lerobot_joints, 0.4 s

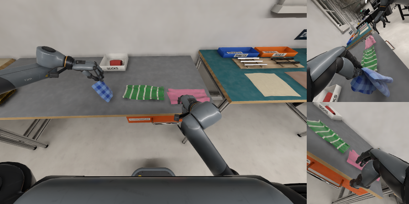R joints -8 23 -31 144 -12 -85 35, 439 -156 899, 19 -1 -98, 98 1 19, 58, tips 17 10 124, 27 85 125, 6 84 125, -16 83 121. L joints 68 83 -87 74 -15 63 81, 596 306 974, 10 -29 -95, -27 91 -31, 0, tips 16 -37 124, 24 -51 125, 6 -50 124, -13 -48 121. Torso joints 612. Base. Head 0 52. Camera 126 0 1360, 62 0 -79, 0 -100 0
{"right_j1.pos": -8.4, "right_j2.pos": 23.5, "right_j3.pos": -31.4, "right_j4.pos": 143.8, "right_j5.pos": -12.5, "right_j6.pos": -84.6, "right_j7.pos": 34.9, "right_grip.pos": 60, "right_thumb_x.pos": 16.8, "right_thumb_y.pos": 9.8, "right_thumb_z.pos": 123.7, "right_index_x.pos": 27.0, "right_index_y.pos": 84.5, "right_index_z.pos": 125.1, "right_middle_x.pos": 5.6, "right_middle_y.pos": 83.6, "right_middle_z.pos": 124.6, "right_ring_x.pos": -15.8, "right_ring_y.pos": 83.4, "right_ring_z.pos": 121.3, "left_j1.pos": 68.0, "left_j2.pos": 83.2, "left_j3.pos": -87.5, "left_j4.pos": 73.7, "left_j5.pos": -14.9, "left_j6.pos": 63.0, "left_j7.pos": 81.2, "left_grip.pos": 0, "left_thumb_x.pos": 15.9, "left_thumb_y.pos": -36.7, "left_thumb_z.pos": 124.2, "left_index_x.pos": 23.8, "left_index_y.pos": -50.9, "left_index_z.pos": 125.1, "left_middle_x.pos": 5.6, "left_middle_y.pos": -49.9, "left_middle_z.pos": 124.1, "left_ring_x.pos": -12.6, "left_ring_y.pos": -47.8, "left_ring_z.pos": 120.9, "t1.pos": 612.1, "forward.pos": 0.0, "left.pos": 0.0, "turn_left.pos": 0.0, "pan.pos": -0.1, "tilt.pos": 52.0}

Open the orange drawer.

{"right_j1.pos": -13.9, "right_j2.pos": 22.8, "right_j3.pos": -39.6, "right_j4.pos": 142.3, "right_j5.pos": -22.2, "right_j6.pos": -80.0, "right_j7.pos": 38.7, "right_grip.pos": 41, "right_thumb_x.pos": 16.8, "right_thumb_y.pos": 18.5, "right_thumb_z.pos": 123.7, "right_index_x.pos": 26.0, "right_index_y.pos": 73.5, "right_index_z.pos": 125.1, "right_middle_x.pos": 5.6, "right_middle_y.pos": 73.4, "right_middle_z.pos": 124.6, "right_ring_x.pos": -15.3, "right_ring_y.pos": 73.4, "right_ring_z.pos": 121.3, "left_j1.pos": 68.0, "left_j2.pos": 83.2, "left_j3.pos": -87.5, "left_j4.pos": 73.7, "left_j5.pos": -14.9, "left_j6.pos": 63.0, "left_j7.pos": 81.2, "left_grip.pos": 0, "left_thumb_x.pos": 19.0, "left_thumb_y.pos": -55.4, "left_thumb_z.pos": 117.4, "left_index_x.pos": 22.8, "left_index_y.pos": -39.0, "left_index_z.pos": 120.9, "left_middle_x.pos": 5.6, "left_middle_y.pos": -45.9, "left_middle_z.pos": 122.0, "left_ring_x.pos": -12.1, "left_ring_y.pos": -47.6, "left_ring_z.pos": 120.4, "t1.pos": 612.3, "forward.pos": -0.1, "left.pos": 0.0, "turn_left.pos": 0.0, "pan.pos": 0.0, "tilt.pos": 52.0}
